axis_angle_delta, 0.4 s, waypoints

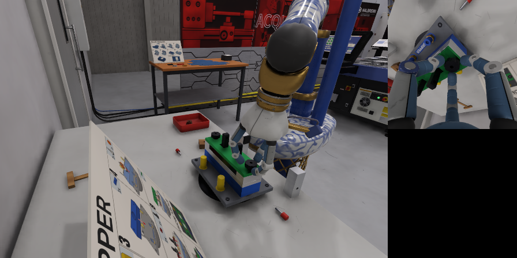R 538 208 123, -5 -16 -99, 100 -1 -5, 31, tips 0 -24 146, 20 12 147, -20 11 147. Base. Camera 899 411 394, -60 -67 -44, -75 66 2

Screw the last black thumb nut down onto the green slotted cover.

position: 0.0 0.0 0.0; rotation: 0.05 0.16 0.99 51.9; gripper: 3.2; thumb: 0.0 0.0 0.0; index: 0.0 0.0 0.0; middle: -0.1 0.1 0.0
base: 0.0 0.0 0.0
